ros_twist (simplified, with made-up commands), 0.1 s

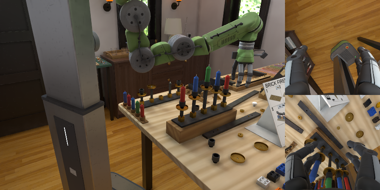R 404 -560 273, -1 0 -100, -90 -43 1, 76, tips 19 -46 146, 18 46 147, -18 46 147, -18 -46 147. L 128 463 128, 0 0 -100, 70 -71 0, 126, tips 18 74 147, 18 -74 147, -18 -74 147, -18 74 147. Base. Camera -593 -709 599, 75 53 -40, 57 -82 -2

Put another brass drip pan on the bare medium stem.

right_twist: {linear: {x: -0.226, y: -0.047, z: -0.176}, angular: {x: 0.01, y: -0.01, z: -0.49}}
right_gripper: {position: 0.077}
right_thumb: {thumb_x: 0.000, thumb_y: 0.000, thumb_z: 0.000}
right_index: {index_x: 0.000, index_y: 0.000, index_z: 0.000}
right_middle: {middle_x: 0.000, middle_y: 0.000, middle_z: 0.000}
right_ring: {ring_x: 0.000, ring_y: 0.000, ring_z: 0.000}
left_twist: {linear: {x: 0.000, y: 0.000, z: 0.000}, angular: {x: 0.00, y: 0.00, z: 0.00}}
left_gripper: {position: 0.126}
left_thumb: {thumb_x: 0.000, thumb_y: 0.000, thumb_z: 0.000}
left_index: {index_x: 0.000, index_y: 0.000, index_z: 0.000}
left_middle: {middle_x: 0.000, middle_y: 0.000, middle_z: 0.000}
left_ring: {ring_x: 0.000, ring_y: 0.000, ring_z: 0.000}
cmd_vel: {linear: {x: 0.000, y: 0.000}, angular: {z: 0.00}}
